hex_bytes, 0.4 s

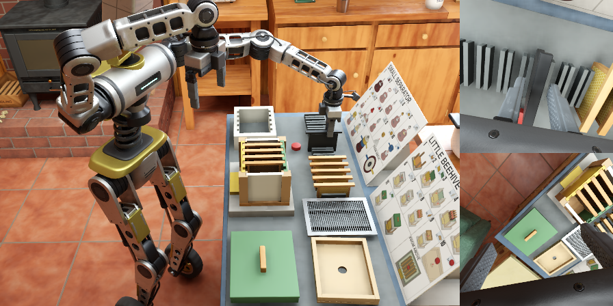R -74 570 984, 0 100 0, 51 0 86, 110. L 331 962 1355, 0 100 0, -1 0 -100, 30. Base. Camera 1877, -2 61 79, 100 4 0

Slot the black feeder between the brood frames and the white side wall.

8008008008008008000008018017BD800800800FFD800800800
